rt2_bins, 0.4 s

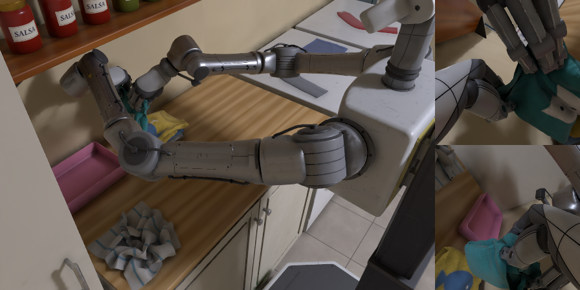R 719 215 215, 47 11 -88, 2 99 14, 3, tips 18 45 133, 20 64 135, 7 63 135, -11 58 132. L 828 214 214, 40 -29 -87, 2 95 -31, 0, tips 18 -48 132, 20 -65 136, 7 -63 135, -11 -56 132. Base. Camera -123 761 915, 51 -54 -67, -73 -68 0

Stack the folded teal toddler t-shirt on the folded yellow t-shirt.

0 130 129 127 128 128 128 255 128 128 128 128 128 128 128 128 128 128 128 128 130 129 128 128 128 128 255 128 128 128 128 128 128 128 128 128 128 128 128 128 128 128
